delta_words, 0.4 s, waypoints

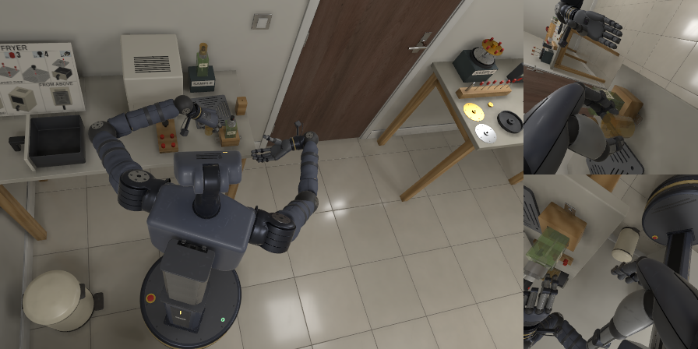R 245 1361 879, -95 -28 -12, -26 95 -15, 96, tips 15 -12 123, 21 106 124, 4 106 125, -13 107 122, -28 104 102. L 23 1371 946, 2 95 30, -100 0 6, 27, tips 14 -25 124, 24 -69 125, 6 -67 125, -10 -42 56, -22 -41 51. Base. Camera 2351, 16 87 47, 98 -18 0

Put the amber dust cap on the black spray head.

R right 0t500500500i500500500r500500500 L right 55 up 74 away 14 tipnear 2 close 15t503472491i498515496m500512495r499499499l501501501 B500500500
